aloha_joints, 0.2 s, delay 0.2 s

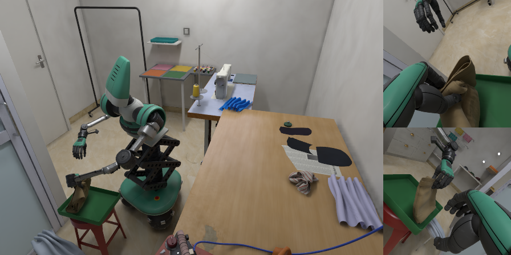R joints -31 37 28 129 96 -45 -63, 389 -269 682, 31 29 -91, 65 63 42, 57, tips 15 10 124, 21 83 125, 4 83 125, -12 84 122, -27 86 109. L joints 79 11 -79 52 114 -67 -87, 540 -67 625, -8 -18 -98, 38 90 -19, 1, tips 29 -35 125, 18 -56 127, 5 -47 125, -12 -44 120, -28 -49 109. Torso joints 118. Base. Camera 946 1230 1731, -66 -55 -51, -63 77 -1
[1.379, 0.190, -1.386, 0.916, 1.998, -1.176, -1.524, 0.01, 0.029, -0.035, 0.125, 0.018, -0.056, 0.127, 0.005, -0.047, 0.125, -0.012, -0.044, 0.120, -0.028, -0.049, 0.109, -0.540, 0.639, 0.488, 2.246, 1.676, -0.790, -1.098, 0.60, 0.015, 0.010, 0.124, 0.021, 0.083, 0.125, 0.004, 0.083, 0.125, -0.012, 0.084, 0.122, -0.027, 0.086, 0.109, 0.118, 0.000, 0.000, 0.000]

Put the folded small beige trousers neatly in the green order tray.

[1.296, 0.314, -1.372, 1.011, 2.063, -1.100, -1.565, 0.00, 0.019, -0.067, 0.111, 0.020, -0.033, 0.118, 0.005, -0.041, 0.121, -0.012, -0.045, 0.120, -0.027, -0.049, 0.109, -0.541, 0.639, 0.488, 2.247, 1.675, -0.789, -1.097, 0.60, 0.015, 0.010, 0.124, 0.021, 0.083, 0.126, 0.004, 0.083, 0.125, -0.012, 0.084, 0.122, -0.027, 0.085, 0.109, 0.118, 0.000, 0.000, 0.000]
